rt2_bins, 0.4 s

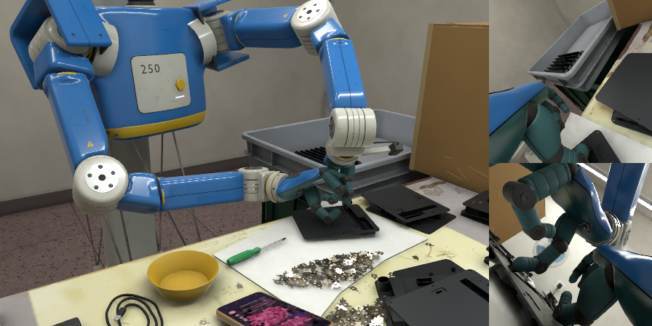R 632 51 802, 89 0 -45, 45 9 89, 11, tips 18 27 105, 18 62 108, 6 43 74. L 556 148 775, 1 10 -99, 79 -61 -6, 35, tips 15 -9 115, 15 -84 116, 6 -34 76. Base. Camera 1022 -606 1155, -67 66 -33, 70 71 0

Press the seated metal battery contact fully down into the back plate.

0 128 128 128 128 128 128 211 128 127 128 128 128 128 128 128 128 128 127 131 128 128 128 163 128 128 128 128 128 128 128 128 128 128 128 128
